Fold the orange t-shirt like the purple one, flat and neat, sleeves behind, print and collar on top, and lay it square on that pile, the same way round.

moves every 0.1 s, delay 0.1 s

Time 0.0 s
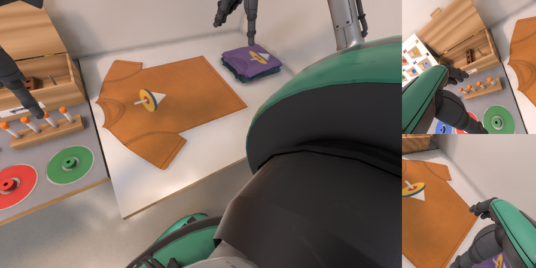C556 R530555367500600500430500571096t515488623i521606624m504606625r487607622l472604602e596562310 L428566309500600499569500428096t515512623i521394624m504394625r487393622l472396602e399538221 E456550

hold
E490492
E465472
E433447
E408428
E403424
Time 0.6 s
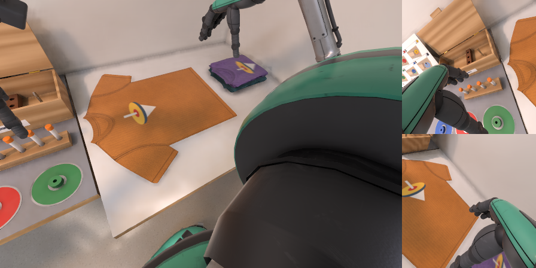C548 R508558368500600500420500560096t515488623i521606624m504606625r487607622l472604602e583565322 L417568295500600499579499439096t515512623i521394624m504394625r487393622l472396602e402540204 E447543

E421438
hold
hold
hold
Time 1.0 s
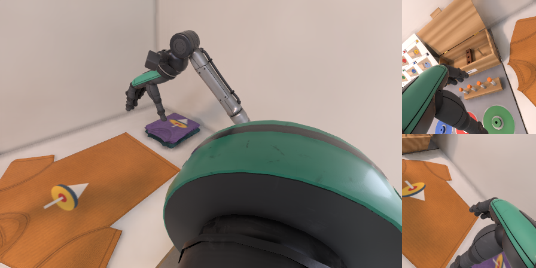C532 R465564361500600500405500532096t515488623i521606624m504606625r487607622l472604602e550571340 L401575263500600500595499467096t515512623i521394624m504394625r487393622l472396602e416546171 E429529

hold
hold
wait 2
E505501
E524505
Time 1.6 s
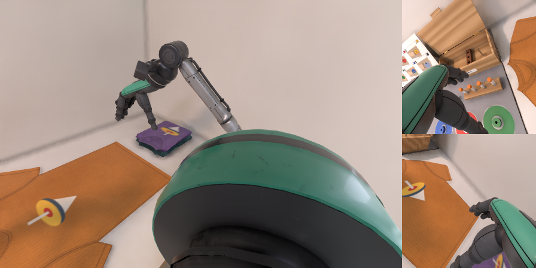C531 R464565360500600500405500530096t515488623i521606624m504606625r487607622l472604602e549571341 L401575261500600500595499469096t515512623i521394624m504394625r487393622l472396602e416547170 E429529

E554512
E589520
E621527
E644533
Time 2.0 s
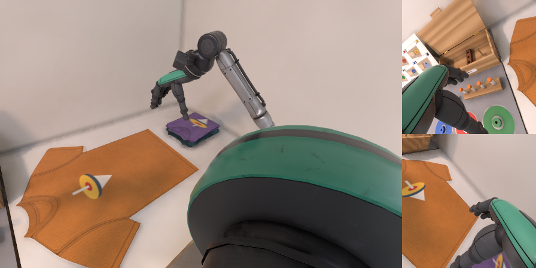C537 R503562367500600500418500557096t515488623i521606624m504606625r487607622l472604602e579569323 L415573290500600499582499443096t515512623i521394624m504394625r487393622l472396602e404544198 E445532

E656535
E657536
E645533
E623528
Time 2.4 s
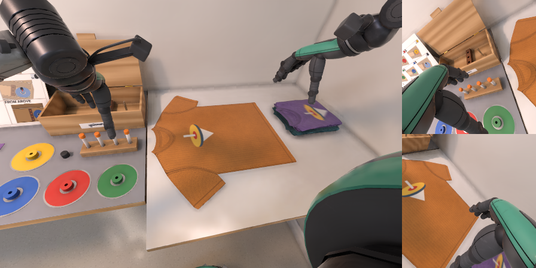C548 R587558340500600500468500595096t515488623i521606624m504606625r487607622l472604602e622565260 L470569331500600499532499405096t515512623i521394624m504394625r487393622l472396602e406540265 E482541

E591520
E554512
hold
hold
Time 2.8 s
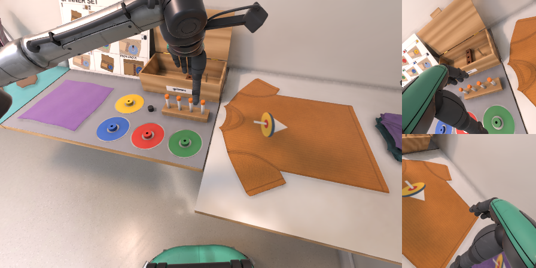C553 R617557311500600500498500600096t515488623i521606624m504606625r487607622l472604602e626563224 L503567338500600499501499400096t515512623i521394624m504394625r487393622l472396602e422539293 E499545

hold
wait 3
B500499499
B500493492
B500481481
